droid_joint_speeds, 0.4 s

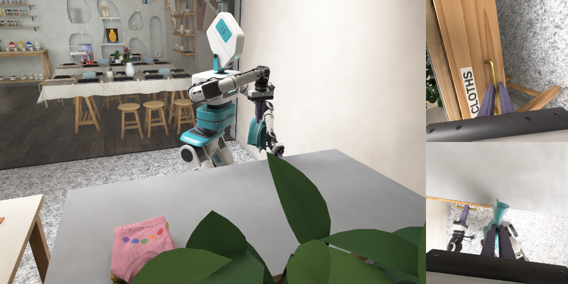R joints 111 44 -89 107 109 -100 105, 415 -182 1001, 0 0 -100, -64 -77 0, 9. L joints 45 28 -89 87 -9 -26 -19, 546 -17 659, 65 -54 -53, -41 34 -85, 12. Torso joints 290. Base. Camera 957 -1551 1478, -48 79 -38, 85 52 0

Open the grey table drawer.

[0.00, 0.00, 0.00, 0.00, 0.00, 0.00, 0.00, 0.96, -0.12, 0.18, 0.04, 0.23, -0.11, -0.05, 0.02, 1.00, 0.000, 0.000, 0.000, 0.000]
